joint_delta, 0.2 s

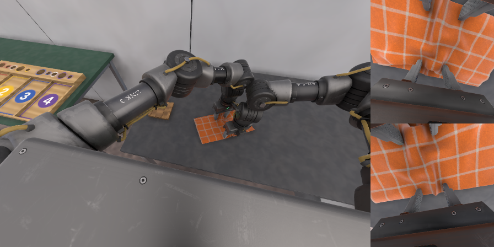R joints 88 23 -113 115 -68 -13 152, 433 -160 814, 4 2 -100, 48 -88 0, 52. L joints 84 -22 -111 44 -73 10 7, 532 -103 815, -2 -2 -100, -48 88 -1, 51. Torso joints 723. Base. Head 12 60. Camera 114 14 1402, 49 10 -87, 21 -98 0

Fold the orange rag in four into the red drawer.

R499500500498501500498499 L497498496494502502497499
